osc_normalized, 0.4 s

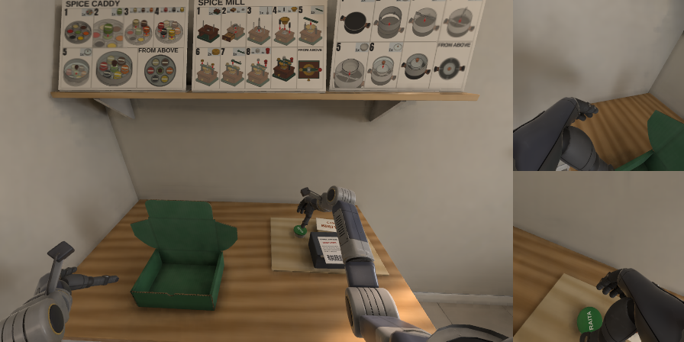R 654 -421 105, 13 32 -94, 92 -38 0, 74, tips 15 2 125, 21 92 126, 4 91 125, -12 92 122, -28 93 108. L 540 250 214, 63 -34 -70, -47 -88 0, 96, tips 15 12 123, 21 -106 124, 4 -106 125, -13 -107 122, -28 -104 102. Base. Camera 120 -32 673, 83 -29 -48, -33 -94 0

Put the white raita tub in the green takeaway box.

[0.007, 0.000, -0.256, 0.000, 0.000, 0.000, -0.55, 0.000, 0.000, 0.000, 0.000, 0.000, 0.000, 0.000, 0.000, 0.000, 0.000, 0.000, 0.000, 0.000, 0.000, 0.000, 0.000, 0.000, 0.000, 0.000, 0.000, 0.000, -1.00, 0.000, 0.000, 0.000, 0.000, 0.000, 0.000, 0.000, 0.000, 0.000, 0.000, 0.000, 0.000, 0.000, 0.000, 0.000, 0.000, 0.000, 0.000]
